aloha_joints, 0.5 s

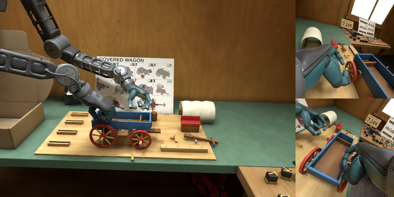R joints 51 -7 -85 46 42 -34 37, 553 174 931, -10 14 -98, 85 52 -1, 0, tips 16 42 105, 23 49 107, 7 45 63, -10 43 56. L joints 4 16 12 68 72 -34 -8, 579 363 916, 39 -66 -64, -87 -49 -3, 10, tips 17 -29 107, 18 -65 108, 6 -44 73, -10 -40 66. Torso joints 577. Base. Camera 1055 -336 1308, -49 79 -37, 84 54 3
[0.067, 0.273, 0.212, 1.183, 1.263, -0.593, -0.143, 0.11, 0.017, -0.029, 0.107, 0.018, -0.065, 0.108, 0.006, -0.044, 0.073, -0.010, -0.040, 0.066, 0.895, -0.115, -1.480, 0.802, 0.730, -0.602, 0.645, 0.00, 0.016, 0.042, 0.105, 0.023, 0.049, 0.107, 0.007, 0.045, 0.063, -0.010, 0.043, 0.056, 0.577, 0.000, 0.000, 0.000]

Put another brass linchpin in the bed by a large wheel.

[-0.009, 0.312, 0.124, 1.390, 0.622, -0.660, 0.291, 0.11, 0.017, -0.029, 0.106, 0.018, -0.065, 0.108, 0.006, -0.044, 0.075, -0.010, -0.040, 0.066, 0.887, -0.120, -1.485, 0.796, 0.716, -0.598, 0.658, 0.00, 0.019, 0.048, 0.101, 0.020, 0.044, 0.103, 0.007, 0.046, 0.063, -0.010, 0.043, 0.056, 0.578, 0.000, 0.000, 0.000]
